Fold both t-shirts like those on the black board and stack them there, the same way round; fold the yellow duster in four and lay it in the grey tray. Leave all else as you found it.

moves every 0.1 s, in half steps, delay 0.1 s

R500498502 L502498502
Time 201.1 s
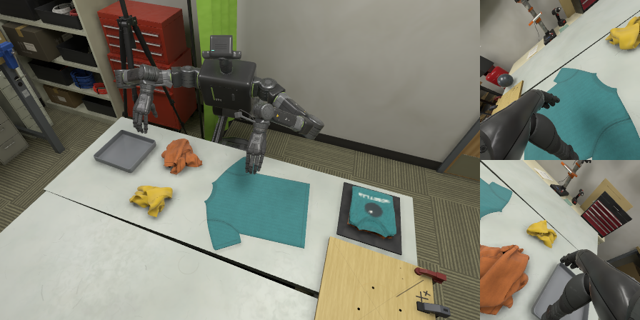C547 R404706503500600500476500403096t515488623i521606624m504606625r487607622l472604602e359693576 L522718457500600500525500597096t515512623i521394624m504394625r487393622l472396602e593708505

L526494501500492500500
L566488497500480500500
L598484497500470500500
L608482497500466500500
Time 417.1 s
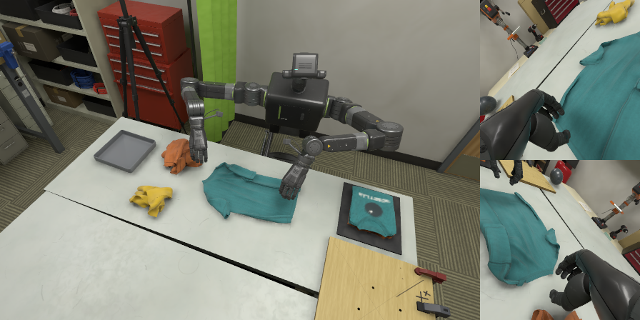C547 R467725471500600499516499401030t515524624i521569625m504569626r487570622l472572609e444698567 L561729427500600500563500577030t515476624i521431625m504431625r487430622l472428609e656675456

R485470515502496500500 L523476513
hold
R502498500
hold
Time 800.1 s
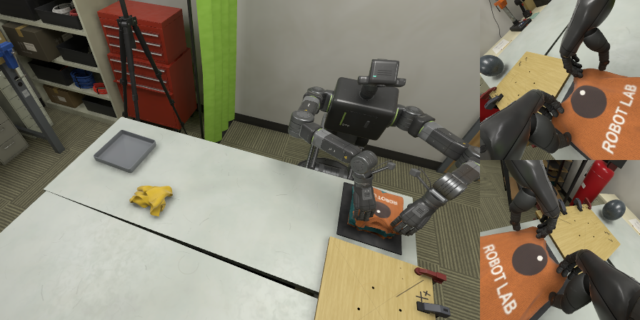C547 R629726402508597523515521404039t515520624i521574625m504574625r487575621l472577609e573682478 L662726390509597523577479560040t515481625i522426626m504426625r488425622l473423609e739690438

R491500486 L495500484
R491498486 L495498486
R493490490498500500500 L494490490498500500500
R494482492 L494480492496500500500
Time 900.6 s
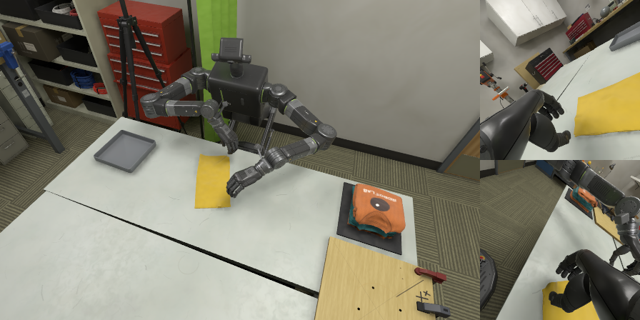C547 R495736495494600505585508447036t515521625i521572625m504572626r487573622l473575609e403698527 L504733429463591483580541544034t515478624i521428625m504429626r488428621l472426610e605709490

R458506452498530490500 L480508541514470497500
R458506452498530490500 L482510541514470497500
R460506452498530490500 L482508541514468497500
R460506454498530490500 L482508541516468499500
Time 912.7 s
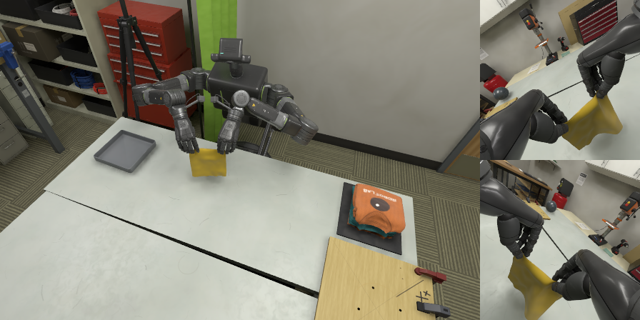C547 R463701456521597490525485404000t516539625i522553626m502550626r487547621l472549609e394688536 L489702456479597490522515596000t516464625i521449626m505449626r488453622l473451609e577689476

hold
hold
hold
hold
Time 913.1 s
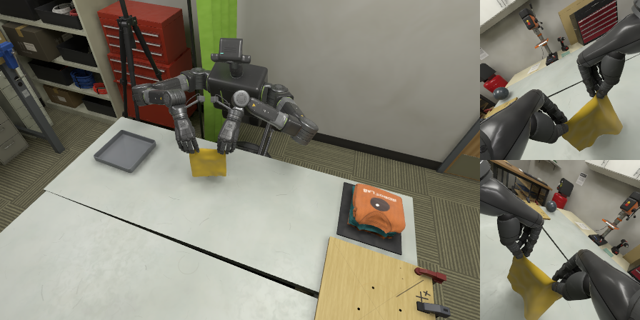C547 R463701456521597490525485404000t516539625i522553626m502550626r487547621l472549609e394688536 L489702456479597490522515596000t516464625i521449626m505449626r488453622l473451609e577689476

hold
hold
hold
hold
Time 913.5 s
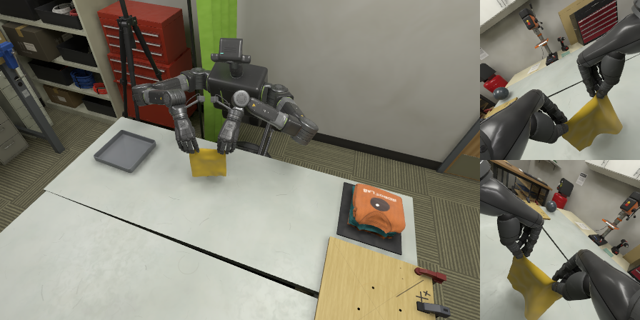C547 R463701456521597490525485404000t516539625i522553626m502550626r487547621l472549609e394688536 L489702456479597490522515596000t516464625i521449626m505449626r488453622l473451609e577689476

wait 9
B500499494
B501498481
L500496502 B501496464
B501494448
B501493436
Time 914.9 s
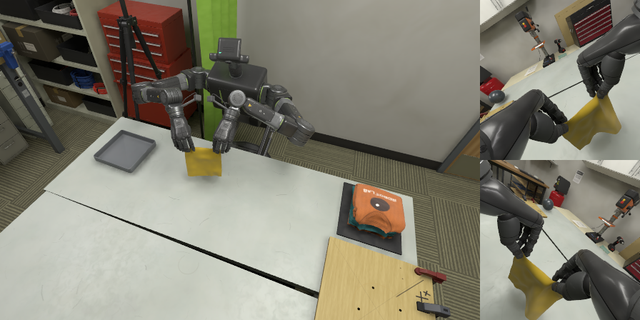C547 R456701459521597489520485403000t516539625i522553626m502550626r487547621l472549609e391688541 L482702457479597491527515595000t516464625i521449626m505449626r488453622l473451609e570689473

R496496506498500500500 B502492429
B502491426
B502491427
R500498502 B502492432
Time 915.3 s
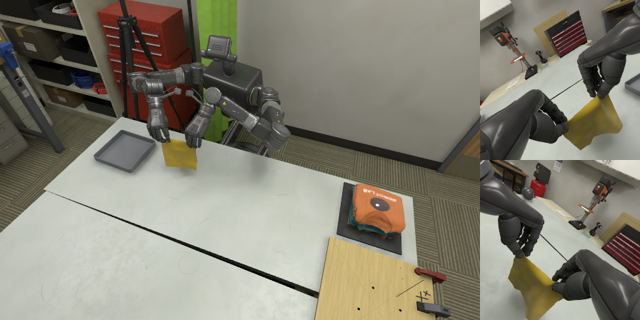C547 R427701473518597485501485401000t516539625i522553626m502550626r487547621l472549609e379688567 L452701467478597495545515588000t516464625i521449626m505449626r488453622l473451609e543689465

B502494441
B501495454
B500497471
B500498487
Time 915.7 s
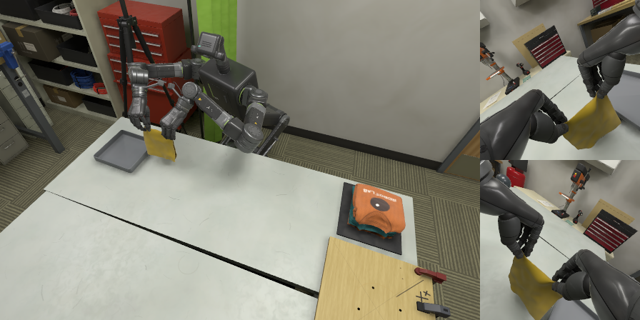C547 R404701490516597482484484402000t516539625i522553626m502550626r487547621l472549609e373688590 L428701479477597499559515579000t516464625i521449626m505449626r488453622l473451609e517689462

hold
hold
hold
hold
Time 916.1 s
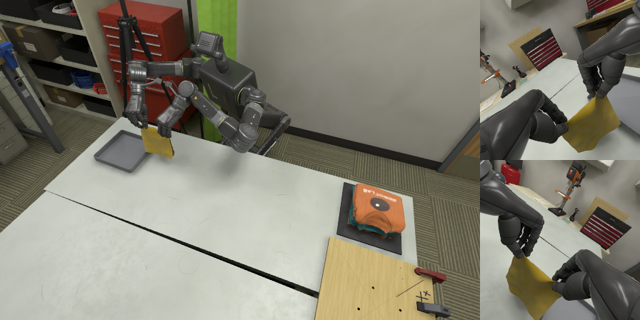C547 R402701493515597482482485403000t516539625i522553626m502550626r487547621l472549609e372688594 L425701481477597499561515578000t516464625i521449626m505449626r488453622l473451609e513689462

hold
hold
hold
hold
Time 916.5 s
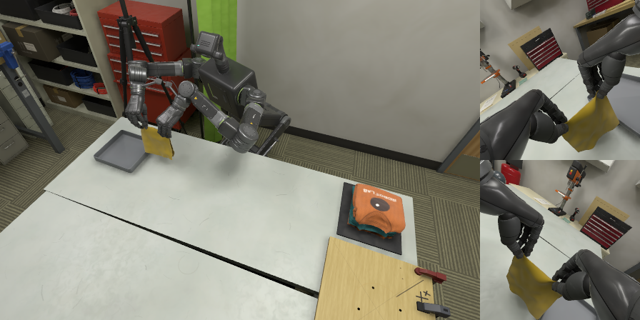C547 R402701493515597482482485403000t516539625i522553626m502550626r487547621l472549609e372688593 L425701481477597499561515578000t516464625i521449626m505449626r488453622l473451609e513689462

hold
hold
hold
hold
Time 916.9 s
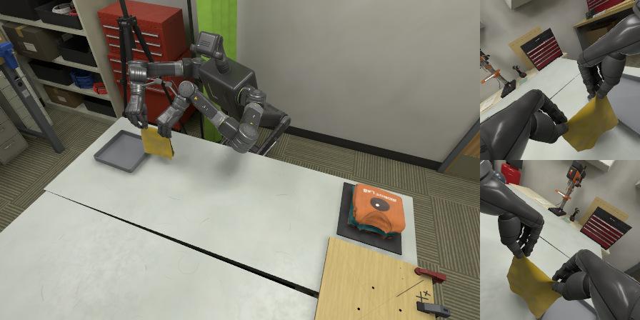C547 R402701492515597482482485403000t516539625i522553626m502550626r487547621l472549609e372688593 L425701481477597499561515578000t516464625i521449626m505449626r488453622l473451609e513689462

hold
hold
hold
R487498513 L487498513
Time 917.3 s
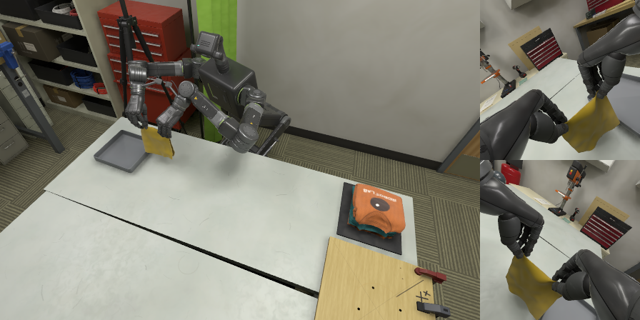C547 R402701492515597482482485403000t516539625i523553626m502550626r487547621l472549609e372688593 L425701481477597499561515578000t516464625i521449626m505449626r488453622l473451609e513689462

R473500523 L473498525
R460500530 L462500532
R460500532502498498500 L462498532500498500500
R462498530 L464498530
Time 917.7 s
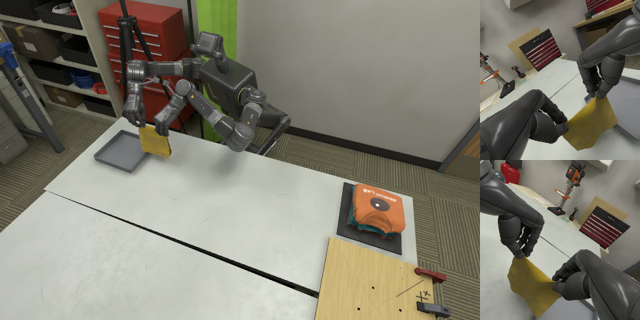C547 R397702496515597482482484403000t516539625i522553626m502550626r487547621l472549609e371690597 L421702485477597500561515578000t516464625i521449626m505449626r488453622l473451609e508689464

R463498528 L464498530
R463498528 L464500530502500500500
R462498530 L464498530
R464500530 L466498530
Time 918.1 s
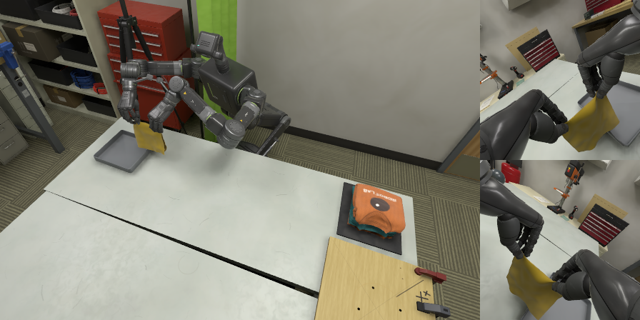C547 R390702501516597483483486403000t516539625i522553626m502550626r487547621l472549609e369691603 L413702491477597500560514579000t516464625i521449626m505449626r488453622l473451609e499688467

R465498528502498500500 L466498530500498500500e461488520
R465500528 L466500530
R463498528 L465498528
R462500530 L465500528
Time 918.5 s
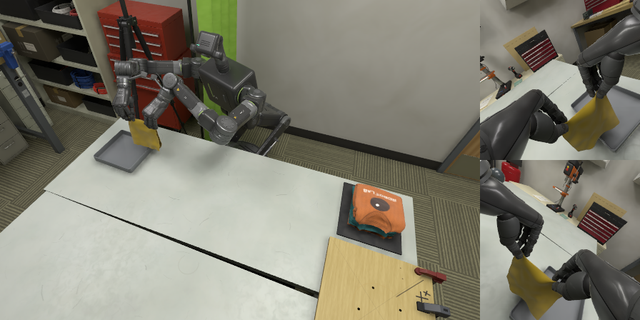C547 R382702507516597484484486402000t516539625i522553626m502550626r487547621l472549609e368693609 L406702497478597500559513579000t516464625i521449626m505449626r488453622l473451609e491685471

R463498528 L465500528
R465498528502498500500e497500524 L467500528500500500500
R465498528 L469498528e469480524
R465498528 L467498528502498500500e475468525
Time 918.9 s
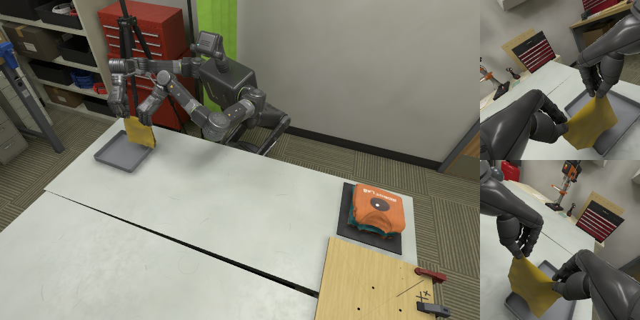C547 R375703513516597484484487402000t516539625i522553626m502550626r487547621l472549609e368694614 L399702502478598500559513579000t516464625i521449626m505449626r488453622l473451609e483685475

R465498528 L467496528e475470527
R465498528 L467498528
R465498528502498500500 L467498528
R465500528 L467498528
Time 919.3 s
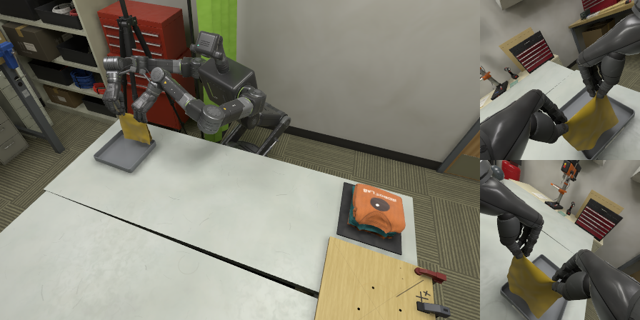C547 R368703518516597485484487402000t516539625i523553626m502550626r487547621l472549609e367694619 L392703508478598501559512580000t516464625i521449626m505449626r488453622l473451609e478680481

R465500526 L469498526
R477498517 L481498519500500500500
hold
hold
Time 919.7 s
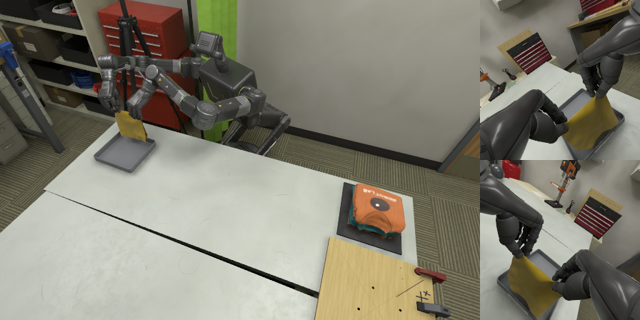C547 R361703523517597486485488402000t516539625i523553626m502550626r487547621l472549609e367695622 L385703514478598501559512580000t516464625i521449626m505449626r488453622l473451609e472680486

hold
hold
hold
hold
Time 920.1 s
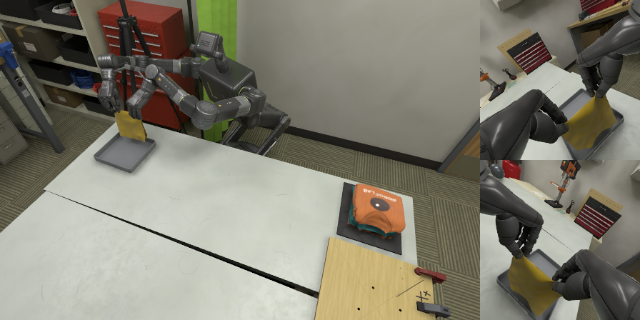C547 R361703523517598486485488402000t516539625i523553626m502550626r487547621l472549609e367695622 L385703513478598501558512580000t516464625i521449626m505449626r488453622l473451609e472680487

hold
hold
hold
hold
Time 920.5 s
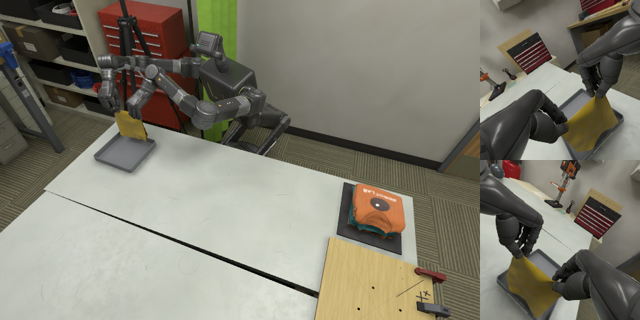C547 R361703523517598486485488402000t516539625i523553626m502550626r487547621l472549609e367695622 L385703514478598501558512580000t516464625i521449626m505449626r488453622l473451609e472680487

hold
hold
hold
hold
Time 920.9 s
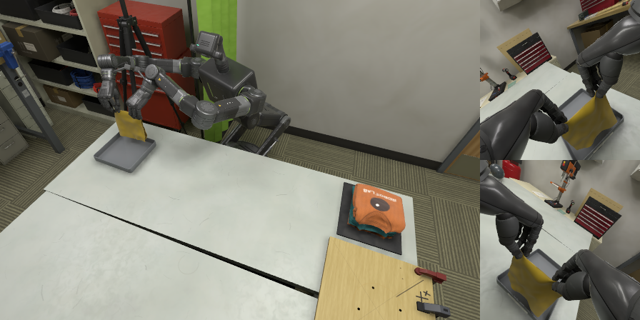C547 R361703523517598486485488402000t516539625i523553626m502550626r487547621l472549609e367695622 L385703514478598501558512580000t516464625i521449626m505449626r488453622l473451609e472680487

hold
hold
hold
hold
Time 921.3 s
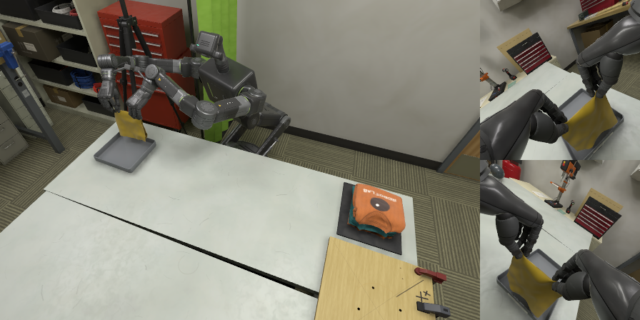C547 R361703523517598486485488402000t516539625i523553626m502550626r487547621l472549609e367695622 L385703514478598501558512580000t516464625i521449626m505449626r488453622l473451609e472680487

hold
hold
hold
hold
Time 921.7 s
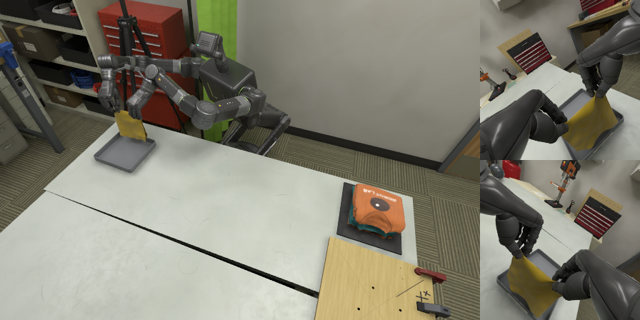C547 R361703523517598486485488402000t516539625i523553626m502550626r487547621l472549609e367695622 L385703514478598501558512580000t516464625i521449626m505449626r488453622l473451609e472680487

hold
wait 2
L504498498
R502506500 L502508498502500500500
R500516498502500500500 L500518496
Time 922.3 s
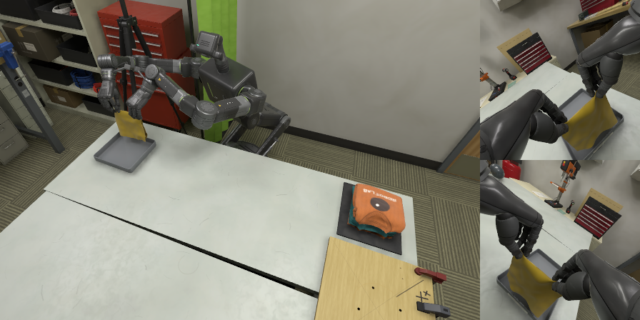C547 R361703523517598486485488402000t516539625i523553626m502550626r487547621l472549609e367695622 L385703514478598501558512580000t516464625i521449626m505449626r488453622l473451609e472680487

R498526498504500498500 L500526496504500498500
R496526498 L500526496
R496526498504500498500 L500526498504500498500
R496524498 L498524498
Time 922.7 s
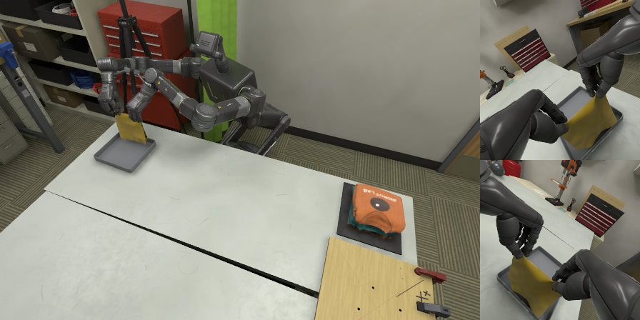C547 R360708523518598487485490402000t516539625i523553626m502550626r487547621l472549609e367697622 L384708513479598503558510581000t516464625i521449626m505449626r488453622l473451609e471683486

R496522494504500500500 L498522492504500498500
R497520488504500500500 L499520486504500498500
R497518484506500498500 L499518482506500498500
R497520484 L497518482
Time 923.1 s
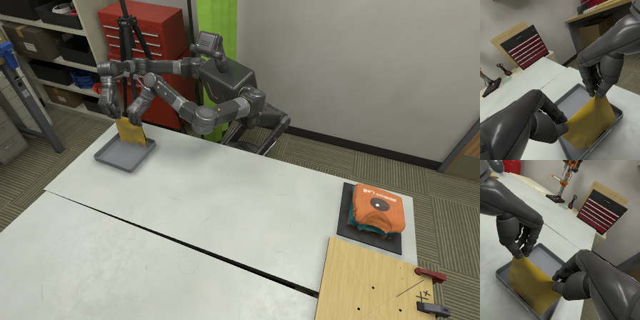C547 R359713522519598490485492401000t516539625i523553626m502550626r487547621l472549609e367699620 L383713512480598505559507581000t516464625i521449626m505449626r488453622l473451609e471686485

R495516484504500500500 L497516482504500500500e504508494
R495512482502500500500 L497512482
R495508480502500500500 L497510480502500500500
R495510482502500500500 L497510480504500498500
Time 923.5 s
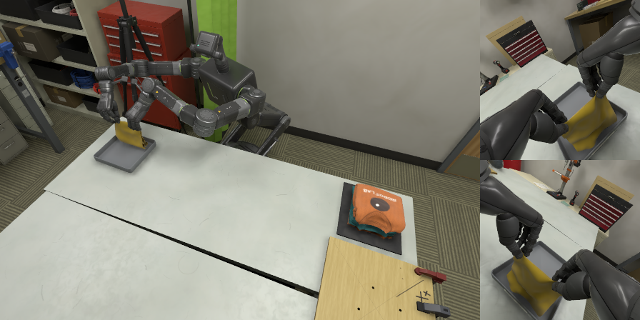C547 R358716518519598493485495401000t516539625i523553626m502550626r487547621l472549609e367699616 L382716509481598508558505581000t516464625i521449626m505449626r488453622l473451609e472688484

R493512482502500500500 L495510478
R493512482502500498500 L495510478
R493510480502500498500 L495512478502500500500
R495510480504500500500e503494474 L497510478
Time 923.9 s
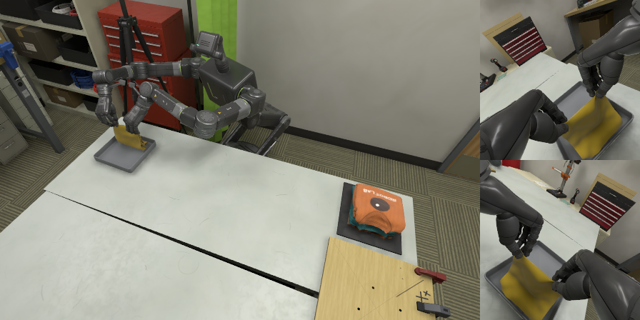C547 R356719515520598494485497401000t516539625i523553626m502550626r487547621l472549609e368700612 L380719505482598510559503581000t516464625i521449626m505449626r488453622l473451609e473690483

R495512480 L497510480504500498500
R495512482504500500500 L497512480
R493512482 L495514478504500498500
R495514480504500498500 L495516478
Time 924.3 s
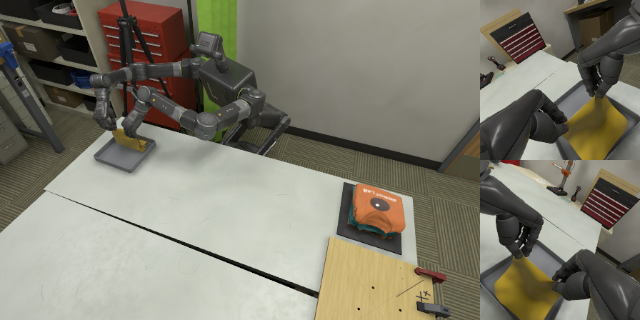C547 R354722511521598496485499401000t516539625i523553626m502550626r487547621l472549609e368699607 L379722501483598512558501581000t516464625i521449626m505449626r488453622l473451609e473692483

R495514480 L497514478504500500500
R495514480504500500500 L497514478504500500500
R493514480502500500500 L497512478504500500500
R495514480504500500500 L495514480504500498500
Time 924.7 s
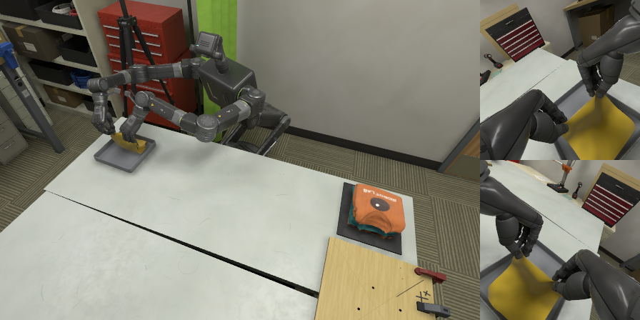C547 R353725507522598499485502401000t516539625i523553626m502550626r487547621l472549609e369700602 L377725497483598514558498581000t516464625i521449626m505449626r488453622l473451609e473694482

R495516482 L495516480
R495518484504500500500 L495520480504500498500
R493520482 L497520480
R495520482504500498500 L497520480504500500500
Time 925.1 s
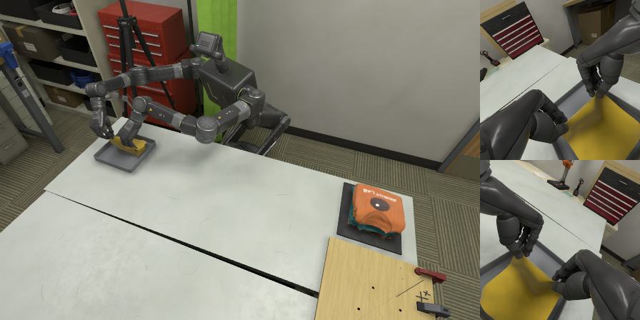C547 R351729503523597501485504401000t516539625i523553626m502550626r487547621l472549609e371700597 L376729493484597516558496581000t516464625i521449626m505449626r488453622l473451609e473696482

R495520482 L497520480e500508500
R495520482504500498500 L497520480504500498500
R495520482 L497520480
R495518484504500500500 L497518482504500498500
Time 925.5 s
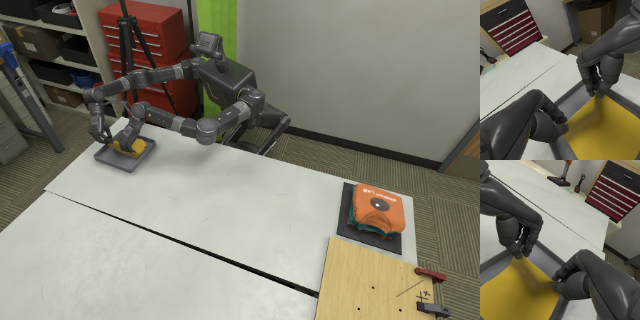C547 R350733499524597503485507401000t516539625i523553626m502550626r487547621l472549609e373701591 L374733489485597519558493581000t516464625i521449626m505449626r488453622l473451609e473698482

R496512490 L499512488
hold
hold
hold
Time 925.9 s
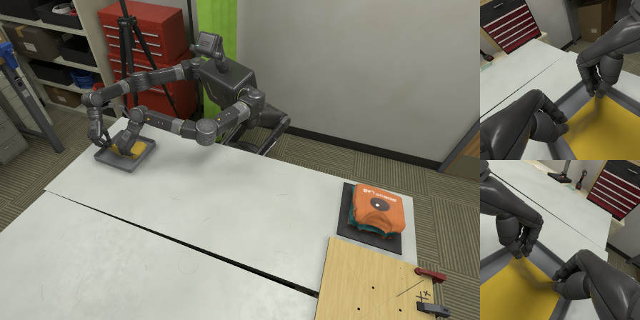C547 R349737497525597505486509401000t516539625i523553626m502550626r487547621l472549609e375701586 L373736487486597520558491581000t516464625i521449626m505449626r488453622l473451609e472700483

hold
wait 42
R502500498 L504500494
R500504492498500502500 L502504490498500502500
R499506488 L501508486
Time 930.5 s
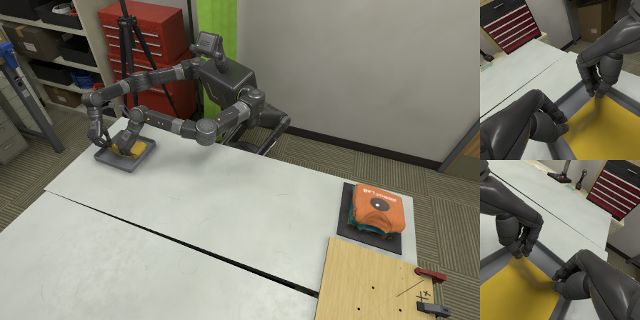C547 R349737497524597505485508401000t516539625i523553626m502550626r487547621l472549609e375701586 L373736487486597520558492581000t516464625i521449626m505449626r488453622l473451609e472700482

R499506488498500502500 L501508486
R499506488 L501508484498500500500
R498506490496500502500 L501506486496500502500
R499506488 L501506486
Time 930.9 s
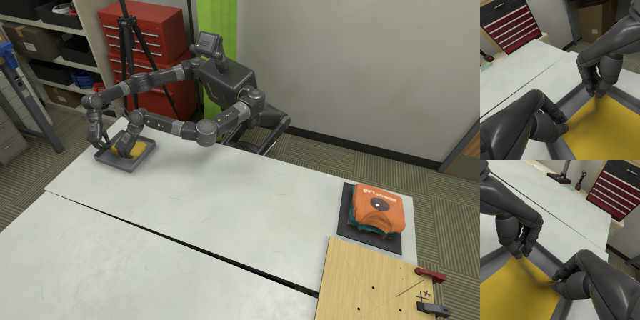C547 R348739494524597504485507401000t516539625i523553626m502550626r487547621l472549609e376702583 L372739484485597519558493581000t516464625i521449626m505449626r488453622l473451609e473701482

R498506490496500502500 L501506486496500502500
R501506488 L501508486
R498506490496500502500 L501508486
R498504490 L499508486496500502500
